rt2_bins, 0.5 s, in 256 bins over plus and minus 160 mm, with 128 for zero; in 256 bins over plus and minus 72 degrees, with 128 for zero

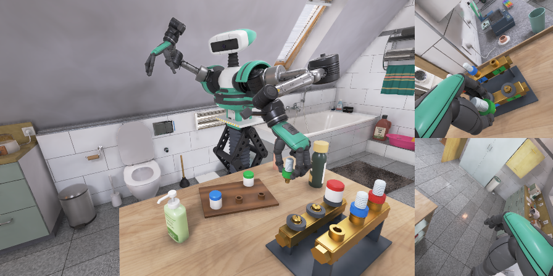R 429 32 1396, 0 0 -100, 100 0 0, 96, tips 15 -12 123, 21 106 124, 4 106 125, -13 107 122, -28 104 102. L 273 647 1108, 1 -1 -100, 17 -99 2, 24, tips 15 -26 124, 24 -65 126, 6 -65 126, -10 -43 56, -22 -42 51. Base. Camera 678 972 1393, -41 -85 -34, -89 46 -7

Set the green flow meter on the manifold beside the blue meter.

0 128 128 128 128 128 128 0 128 128 128 128 128 128 128 128 128 128 128 128 128 128 128 148 226 126 128 128 163 230 127 134 130 129 126 128 128 126 128 128 128 128 128 128 128 128 128 128
